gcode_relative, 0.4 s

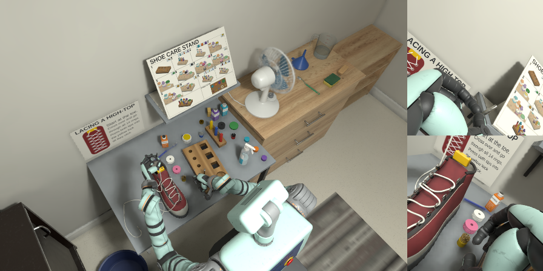R 450 -21 144, 11 26 -96, 99 -6 10, 7, tips 14 26 90, 15 53 92, 6 36 62. L 583 94 377, 31 -95 6, -95 -31 1, 0, tips 15 -31 90, 16 -44 92, 6 -38 54. Base. Camera -18 365 1505, 42 -36 -83, -62 -78 3

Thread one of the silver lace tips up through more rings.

T2 G91 G1 X1.7 Y35.6 Z46.8 A-7.7 B-0.1 C3.5 S0.0
